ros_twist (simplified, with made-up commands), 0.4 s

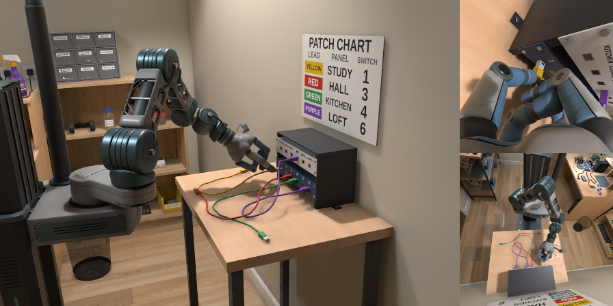R 599 94 909, 76 -23 -61, -8 -96 27, 7, tips 0 -12 155, -15 0 129, 0 15 159, 23 0 97. Base. Camera 233 -1149 1372, 18 94 -30, 98 -20 -4

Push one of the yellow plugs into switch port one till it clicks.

twist: {linear: {x: -0.004, y: -0.002, z: -0.001}, angular: {x: 0.00, y: 0.00, z: 0.00}}
gripper: {position: 0.000}
thumb: {thumb_x: 0.000, thumb_y: 0.000, thumb_z: 0.000}
index: {index_x: 0.000, index_y: 0.000, index_z: 0.000}
middle: {middle_x: 0.000, middle_y: 0.000, middle_z: 0.000}
ring: {ring_x: 0.000, ring_y: 0.000, ring_z: 0.000}
cmd_vel: {linear: {x: 0.000, y: 0.000}, angular: {z: 0.000}}
